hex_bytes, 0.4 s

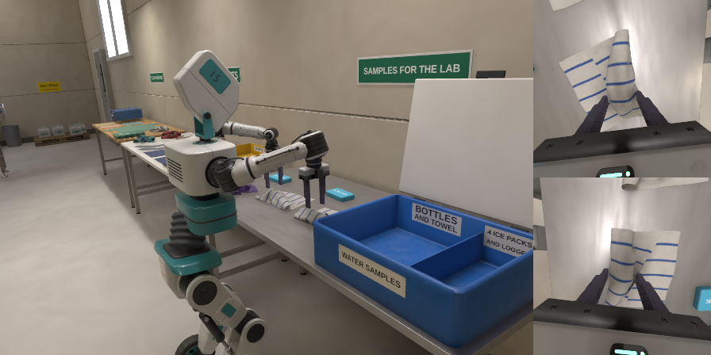R 171 589 1572, 0 100 0, 87 0 50, 64. L -1 589 1889, 0 100 0, -87 0 -50, 65. Base. Camera 687, -2 28 96, 100 7 0

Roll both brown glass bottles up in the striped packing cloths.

83973589C7F37FE8039767CD8A68C780C8007FF953800800800
